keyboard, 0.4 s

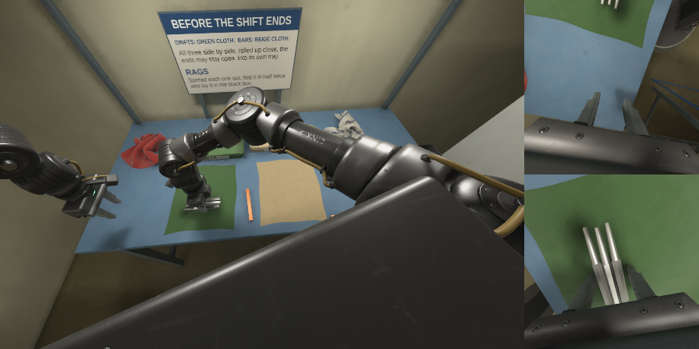R -230 650 284, 0 100 0, -10 0 100, 55. L -475 527 209, 0 100 0, 10 0 -100, 40. Base. Head -23 57. Camera 668, 0 84 54, 100 0 0

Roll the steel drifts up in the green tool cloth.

R> r2 z9 L> d3 f2
